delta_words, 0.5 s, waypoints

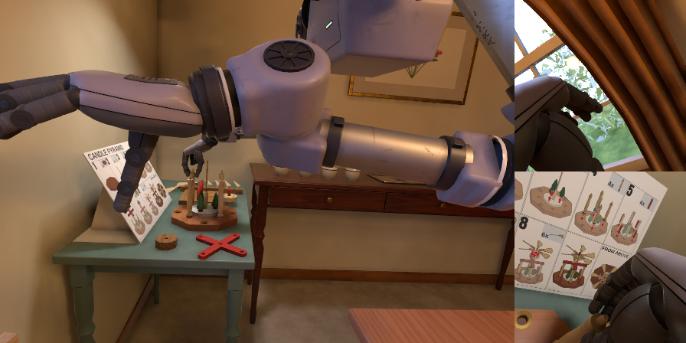R -233 243 1062, -1 100 -4, -93 1 37, 20, tips 15 26 124, 22 62 126, 5 61 125, -12 43 56, -28 39 52. L -175 64 261, -61 79 -1, 76 58 29, 96, tips 15 12 123, 26 -105 124, 5 -106 125, -16 -106 122, -40 -102 103. Base. Camera 406, 2 20 98, 100 -7 0

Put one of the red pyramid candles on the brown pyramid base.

R right 0 open 12t500498500i501509499m500510500r500497508l500498507 B500500500
